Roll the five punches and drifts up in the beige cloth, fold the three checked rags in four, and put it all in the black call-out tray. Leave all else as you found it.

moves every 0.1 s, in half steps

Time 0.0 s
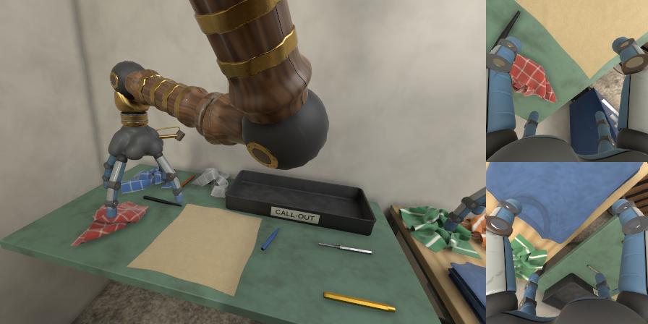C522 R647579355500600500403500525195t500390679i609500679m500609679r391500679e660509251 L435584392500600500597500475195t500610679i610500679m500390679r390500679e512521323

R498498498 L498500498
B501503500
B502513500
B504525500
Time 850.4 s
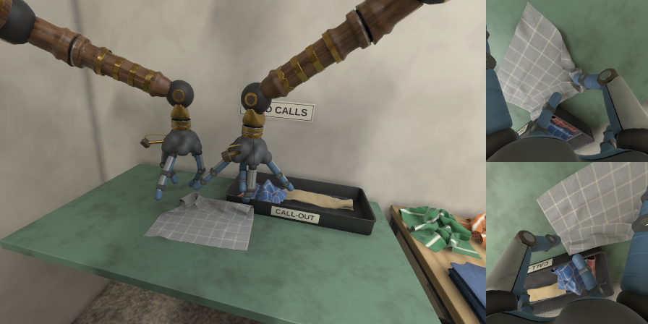C522 R505592411495600501480498598039t500471679i646500658m500529679r354500657e579458367 L452595430500600500403500525038t500529679i646500657m500471679r355500659e359484405

R503496474500470498500e494490504 L488494465500498500500
R502496472500468496500 L486496463500496500500
R502498470500468496500 L486498463
R502496472500468496500 L488496465500496502500
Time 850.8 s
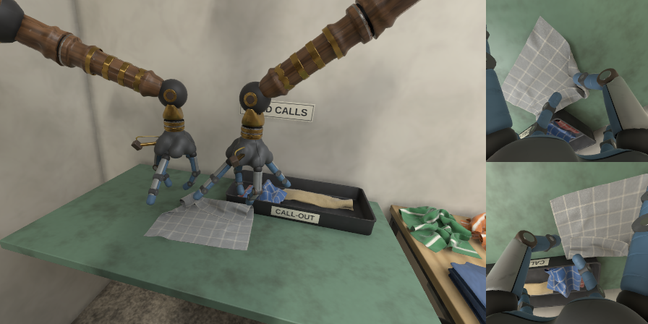C522 R505592406497600500457498590039t500471679i646500658m500529679r354500657e579455368 L449594423500600501403500523038t500529679i646500657m500471679r355500659e354484403

R501496476500470496500 L490496465
R499498476500470496500e490492505 L492498465498498500500e492500498
R497498478500468498500e494500504 L492498467498496500500
R493500478498468498500e508524496 L492500469500496500500
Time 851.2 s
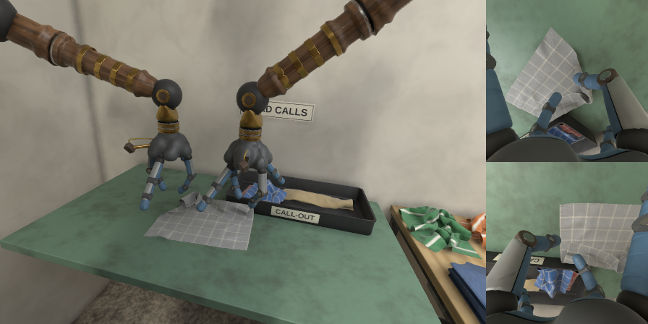C522 R505591401500600501436500577039t500471679i646500658m500529679r354500657e578454368 L447594416500600500402500520038t500529679i646500657m500471679r355500659e352484402

R493506476498468498500e510534495 L492504465500498500500
R493514476500468500500e504524498 L492510463500498500500
R493516478500470500500e496512504 L494512464500496500500
R491520477500470500500e490514507 L492514463
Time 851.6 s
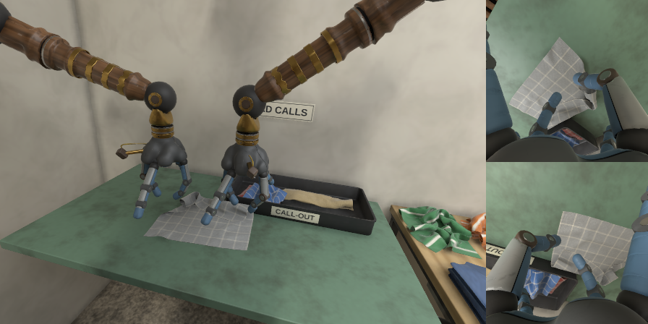C522 R503594396501600500419501559039t500471679i646500658m500529679r354500657e579458367 L445596409500600500402500518038t500529679i646500657m500471679r355500659e349486400

R489526477500468500500e494524506 L492520465500496500500
R489526479500468500500e502540498 L494520468e500512496
R491524481500468500500e504542496 L494520470500498500500e498516494
R493524484500468500500e496528502 L495518474500498502500e498524492
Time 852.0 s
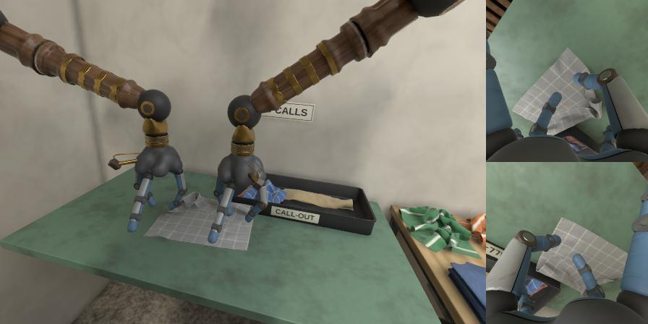C522 R501599393501600500408501540039t500471679i646500658m500529679r354500657e579465368 L443600402500600500401500516038t500529679i646500657m500471679r355500659e348489399

R495522488500470500500e488514507 L495516480500496502500e500520494
R493524490500472500500e492522504 L495522482e502516496
R492532492502478500500e502550494 L497530482500498500500
R492532494502484500500e504550492 L499530486
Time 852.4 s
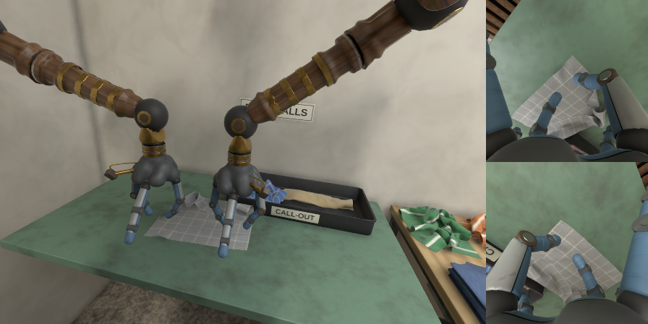C522 R499605390501600500402501518039t500471679i646500658m500529679r354500657e578471368 L442605398499600500401499514038t500529679i646500657m500471679r355500659e347494397

R496526496500490500500 L501526490
R498516496 L500518494
hold
R498500498
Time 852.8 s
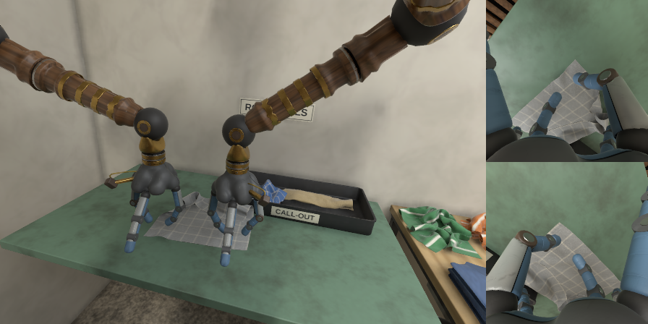C522 R498610390501600500401501512039t500471679i646500658m500529679r354500657e577475368 L442610397499600500401499513038t500529679i646500657m500471679r355500659e348497396

hold
hold
R502504498500498502500 L500504498
R502512498 L502512498
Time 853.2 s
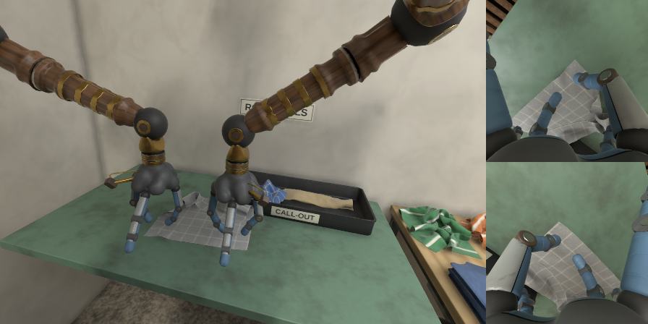C522 R498611390500600500401500512039t500471679i646500658m500529679r354500657e577476368 L442611397499600500401499513038t500529679i646500657m500471679r355500659e348497396

R502520496500498500500 L502520496
R500526498502498500500 L500526496500500498500
R500528498502498500500e503540490 L500528498
R502528496500498500500e511552481 L502526498
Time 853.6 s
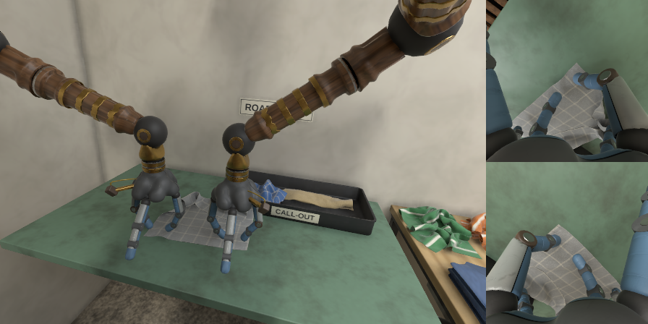C522 R498616390500600500401500510039t500471679i646500658m500529679r354500657e577481367 L442616397500600500401500513038t500529679i646500657m500471679r355500659e348500395

R502522496e509540484 L502520498500500500500
R502516496e500522494 L502514498
L500506496
hold
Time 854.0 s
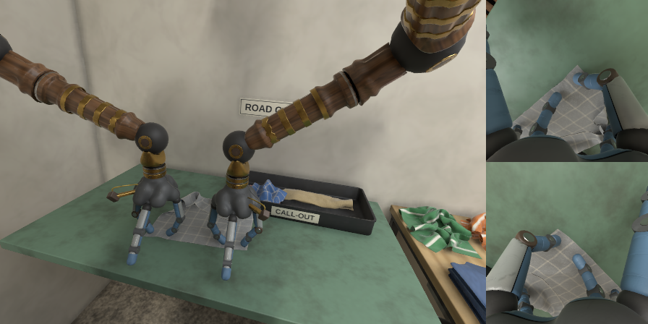C522 R498620390500600500400500510038t500471679i646500658m500529679r354500657e578487365 L442620397500600500401500513038t500529679i646500657m500471679r355500659e349502395

L500500498
hold
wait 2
R500502498 L500500498t500500499
R500504498 L500502498
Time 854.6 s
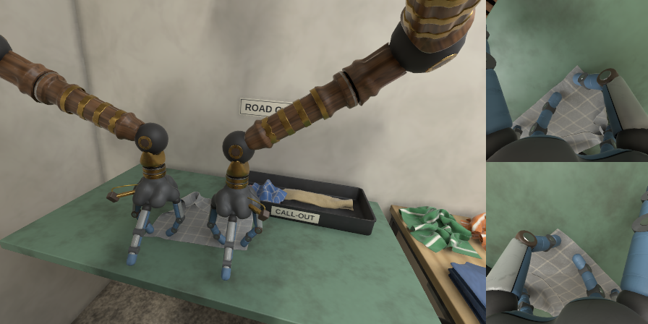C522 R498620390500600500400500510038t500471679i646500658m500529679r354500657e578487365 L442620397500600500401500513038t500528679i646500657m500471679r355500659e349502395

R500504498
R500506498 L502502498
R494504500 L508504496t500498499i499500501m500504498r499500499
R486504499 L516502497t500495498i495500505m500509496r502500502
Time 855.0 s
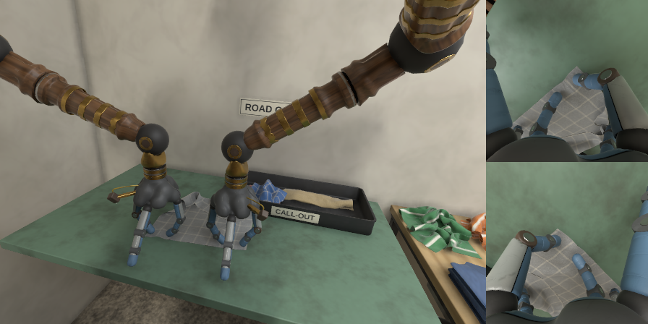C522 R497620390500600500400500510036t500471679i646500658m500528678r354500657e577487365 L443620397500600500401500513034t500527677i646500657m500473677r356500659e350503395

R482504499 L520502497t500491496i492500506m500513494r507500505
R482504499 L518502497t500493497i492500506r509500508
R488504497m499502501 L510500495i492500506r510500507
L504498496t500500501i492500506m500500501r506500504
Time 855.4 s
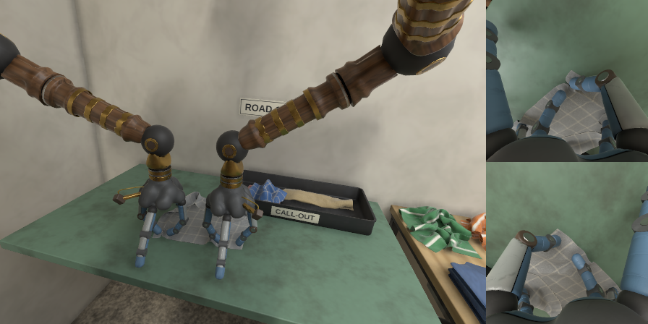C522 R495620390501600500400501510036t500471679i646500658m500527678r354500657e575488366 L446621396500600500401500513016t500520674i637500665m500484672r367500668e353504396

Rt500499500m499503502 Lt500503502i492500505m500496503r506500504
R498504496 Lt500504503i492500505m500494504r508500505
Rm500504502 Li492500505m500495503r504500503
Lt500503502i497500502m500496502r499500499
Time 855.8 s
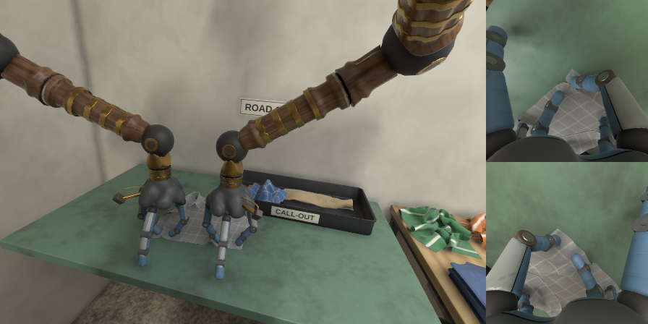C522 R495620390500600500400500510036t500471679i646500658m500527678r354500657e575488366 L446621396500600500401500513023t500522676i627500671m500479676r373500672e353504396

Rt500502500m500501502 Li503500499r495500497
Rt500505500m500497501 L500502498t500499500i503500498m500503499r496500497
Lt500497499i497500502m500506497r501500501
Rt500505500m501496500 L500504498r504500502
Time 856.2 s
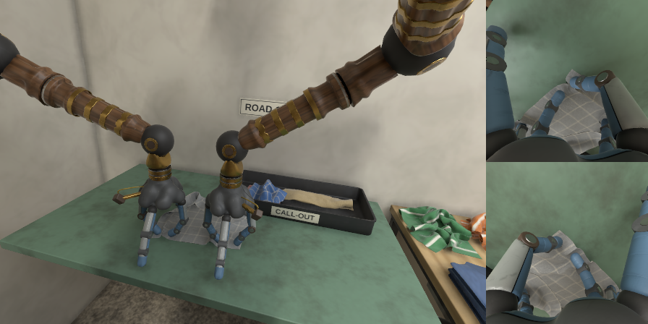C522 R494620390500600500400500510028t500476679i646500658m499523678r354500657e575489366 L446621396500600500401500513019t500520676i627500671m500482675r370500670e353504396

Rt500505500m501496500 Li492500504r505500503
Rm501496500 Li493500503m500502500
Rt500504501m500497501 Li494500503r505500503
Rt500504501m500497501 L502504498i495500502r505500503
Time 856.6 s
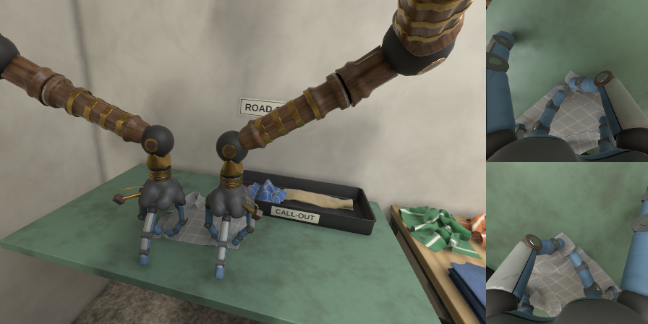C522 R494620390500600500400500510019t500481678i646500658m500519678r354500657e575489366 L446621396500600500401500513015t500519675i620500675m500484674r375500673e353505396

Rt500504500m500497501 Lt500500501i496500502
Rt500505500m500496501
Rt500505500m500496500 Lt500500501m500501500
Rt500505500m500496500
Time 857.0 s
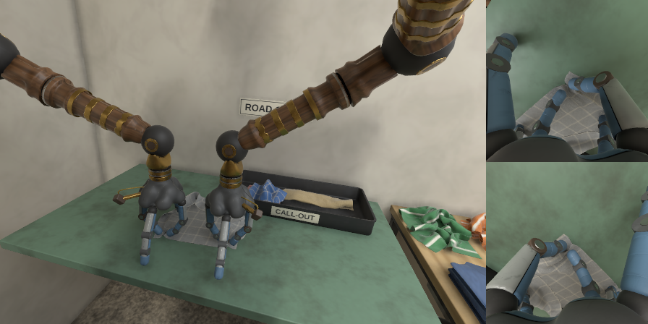C522 R494620390500600500400500510007t500487679i646500658m500514679r354500657e575489366 L446621396500600500401500513013t500517675i616500677m500484674r378500675e353505396

Rt500505500m500496500 Lt500500501r501500500
R500506498t500505500m500495500 Lm500502500
Rt500505500m500495500 L500504496r501500500
Rt500502499m500497499 Lt500500501r503500501
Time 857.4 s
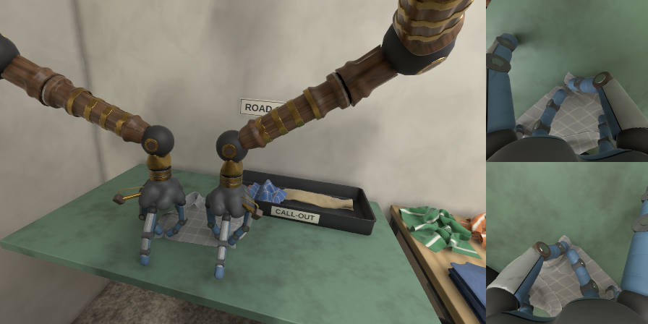C522 R494620390500600500400500510001t500491680i646500658m500512680r354500657e575488366 L446621396500600500401500513011t500516675i616500677m500486675r379500675e353505396

R500506496t500507496i498500502m500491495r502500502 Lr504500502
Rt500510494i493500506m500486492r507500506 Lt500500501m500502500r504500502
R502504496i490500508r510500508 Lr504500502
Ri491500507r509500507 Lm500502499r503500501
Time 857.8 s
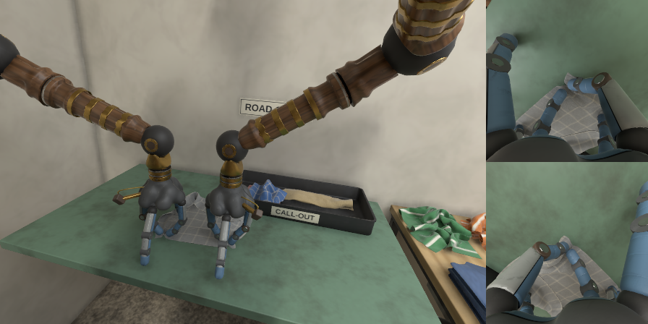C522 R494620390500600500400500510000t500491679i639500664m500511680r361500664e575488366 L446621396500600500401500513009t500515675i616500677m500487675r382500676e353505396

Ri492500506r508500506 Lt500500501m500502499
Ri492500506r508500506 Lm500502499
R500504498i492500505r508500505 Lr502500501
Ri492500505r508500505
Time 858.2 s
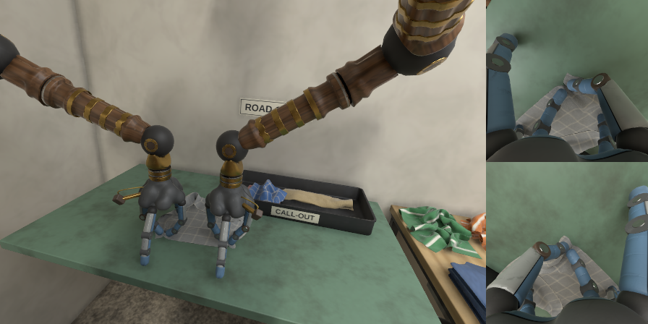C522 R494620390500600500400500510000t500491679i629500671m500511680r371500670e575488366 L446621396500600500401500513007t500514675i616500677m500487674r382500676e353505396

Rr506500504 Lt500500501
Ri493500504r507500504 Lm500502499
hold
Rr502500501 Lm500502499
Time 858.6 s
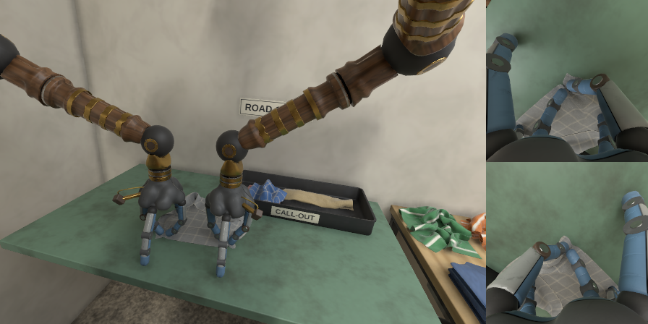C522 R494620390500600500400500510000t500491679i623500674m500511680r378500674e575488366 L446621396500600500401500513006t500513675i616500677m500487674r382500676e353505396

Ri497500501r502500501
Rr502500501
Ri498500501 Lm500502500
Rt500510495i497500501m500485492 Lt500499500m500503499
Rt500512493i496500501m500483490r502500500 Lt500498499m500506497
Ri497500501m500482490 Lt500498499m500506497
Rr502500501 L500504498t500498499m500506497
Rr503500501
Ri499500500
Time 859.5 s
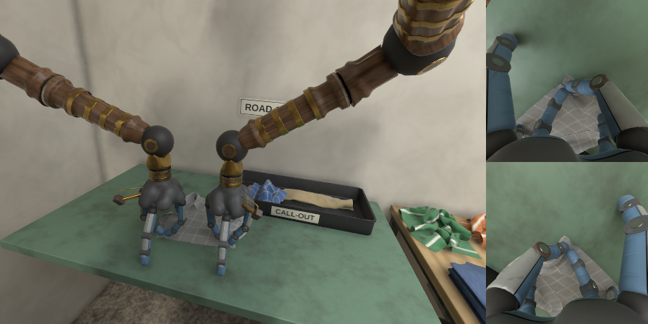C522 R494620390500600500400500510000t500492679i616500677m500511680r382500676e575488366 L446621396500600501401500513001t500511674i616500677m500490674r382500676e353505395

hold
hold
R502494496 L500492498
R502482496500502500500 L500478498
R500464496500506500500 L500458500498500502500m500504498
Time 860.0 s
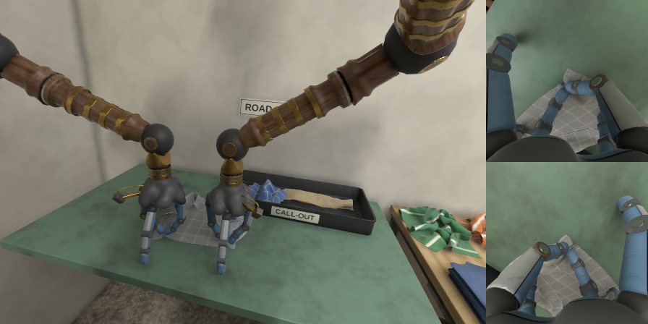C522 R494618390500600500401500510000t500492679i615500677m499511680r385500677e576487366 L446619396501600500401501513000t500510674i616500677m500493673r384500677e352504396

R498448494500506500500 L500444500t500499500
R498444492500508500500e510464503 L502440498t500507505i530500481m500491506r470500481
R500466494e504478502 L502462496500498500500t500504505m500494506
R500488498 L500488498t500502504
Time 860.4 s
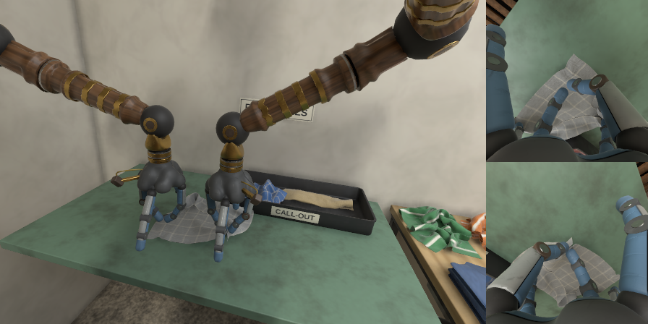C522 R494608389500600500401500515000t500492679i615500677m499511680r385500677e578481366 L446608396500600500401500513007t500515678i637500665m500488677r363500665e350498397

R500500498500500500500 Lt500497501m500501502
Lt500495500m500504501
Lt500495500m500504500
Lt500495500m500505500
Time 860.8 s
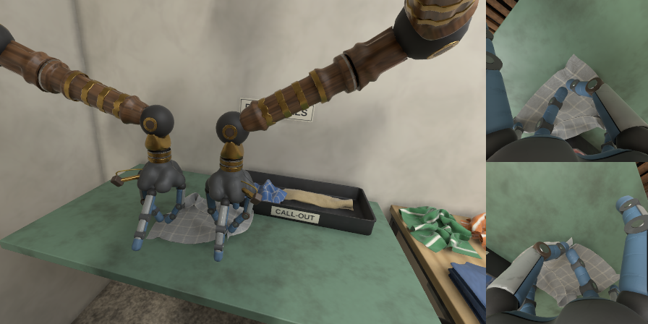C522 R494608389500600500401500515000t500492679i615500677m499511680r385500677e578481366 L446609397500600500401500512003t500511679i645500658m500488679r355500658e350498397

Lt500505500m500496500
R500500498 L498500496t500512500m500489500
R498504498 L496504496t500519501m500483500
R496508498500498500500 L496510494t500515500m500484500
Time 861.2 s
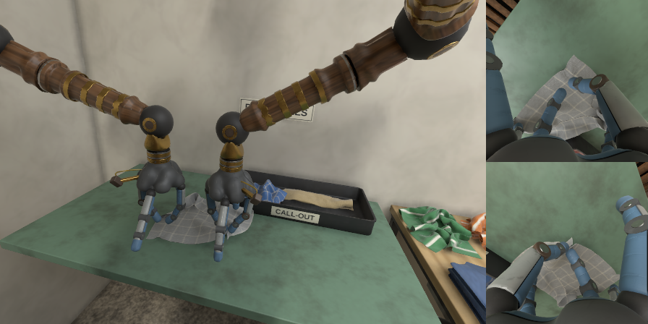C522 R494609389500600500401500515000t500492679i615500677m499511680r385500677e578482366 L446609396500600500401500512018t500520679i646500658m500482679r354500658e350498397

R496510498 L494512492
R496510498 L494512492
R496510498500498500500 L496512494502498500500
R496510498 L496514494
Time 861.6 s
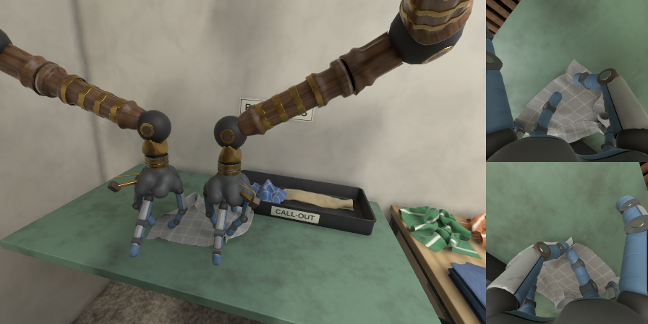C522 R493611389500600500401500514000t500492679i615500677m499511680r385500677e577484366 L445612395500600500401500512037t500529679i646500658m500472679r354500658e349500396

R496510498 L496514496
R496508496 L498514496
R496508496 L500516496
R496510498 L500516496
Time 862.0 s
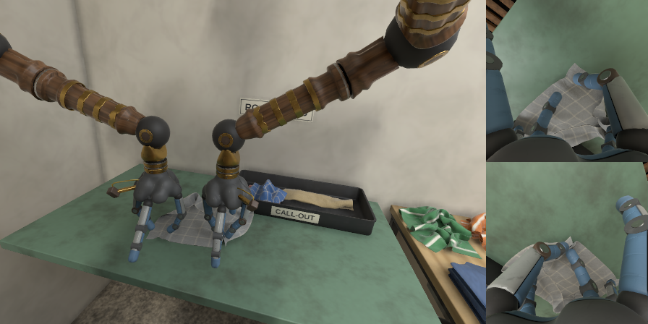C522 R492614389500600500401500514000t500492679i615500677m499511680r385500677e576485366 L444616395500600500401500511037t500529679i646500658m500472679r354500658e349502395

R496510498 L500514498
R496508498 L502514498
R498506498 L502512498
R500506498 L500510498
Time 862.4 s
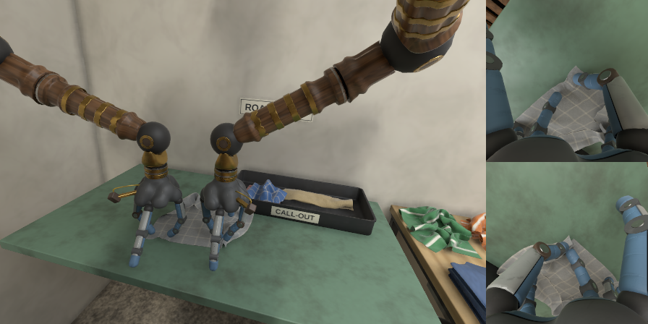C522 R491616389500600500401500514000t500492679i615500677m499511680r385500677e574487367 L444619394500600500401500511037t500529679i646500658m500472679r354500658e350504394

R500504498 L500506498
hold
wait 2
L502500496
L502502496
